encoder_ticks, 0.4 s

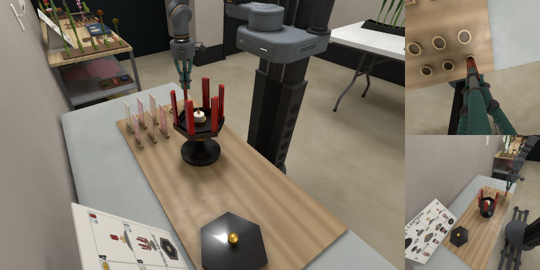R joints 81 -88 42 124 -4 16 -27, 391 -120 122, 0 0 -100, 49 -87 0, 11. Torso joints 846. Base. Camera 809 723 594, -39 -67 -63, -85 53 -3
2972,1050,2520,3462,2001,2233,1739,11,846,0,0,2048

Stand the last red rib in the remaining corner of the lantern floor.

2944,1063,2451,3471,1984,2302,1691,0,846,0,0,2048
